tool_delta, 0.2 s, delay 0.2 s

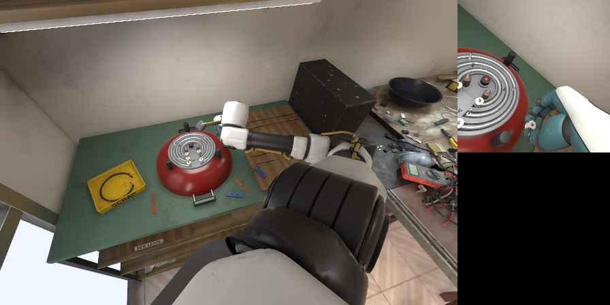R -29 558 527, 1 100 0, -33 0 94, 6, tips 15 37 124, 24 58 126, 6 59 125, -10 42 58, -21 41 53. Base. Head -51 51. Camera 732, 0 78 63, 100 0 0

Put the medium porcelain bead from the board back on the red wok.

R530495499500501463494t501504499i500497499m500499499r500499501l500500501 B500500500
